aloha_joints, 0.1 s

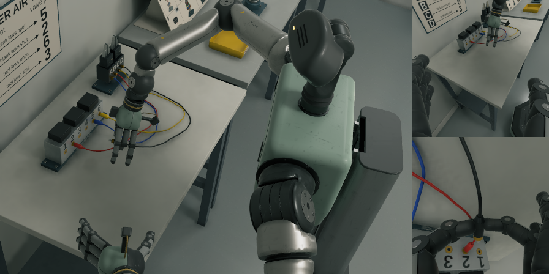R joints 83 50 -100 102 -55 -7 23, 562 -193 71, 21 27 -94, -45 88 15, 7, tips 0 -14 127, 23 79 145, 0 10 129, -23 78 145. L joints -38 60 54 130 -61 36 137, 399 287 321, 39 -84 -37, -92 -35 -18, 126, tips 0 76 145, 23 -74 147, 0 -74 147, -23 -74 147. Torso joints 812. Base. Camera 178 942 1333, 7 -71 -70, -97 -22 12
[-0.660, 1.043, 0.950, 2.261, -1.064, 0.626, 2.390, 1.00, 0.000, 0.076, 0.145, 0.023, -0.074, 0.147, 0.000, -0.074, 0.147, -0.023, -0.074, 0.147, 1.442, 0.871, -1.752, 1.772, -0.959, -0.122, 0.398, 0.05, 0.000, -0.014, 0.127, 0.023, 0.079, 0.145, 0.000, 0.010, 0.129, -0.023, 0.078, 0.145, 0.812, 0.000, 0.000, 0.000]

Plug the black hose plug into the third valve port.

[-0.660, 1.043, 0.949, 2.260, -1.064, 0.627, 2.388, 1.00, 0.000, 0.076, 0.145, 0.023, -0.074, 0.147, 0.000, -0.074, 0.147, -0.023, -0.074, 0.147, 1.417, 0.736, -1.705, 1.481, -1.035, 0.028, 0.592, 0.00, 0.000, 0.001, 0.116, 0.023, 0.079, 0.145, 0.000, -0.015, 0.111, -0.023, 0.077, 0.145, 0.812, 0.000, 0.000, 0.000]
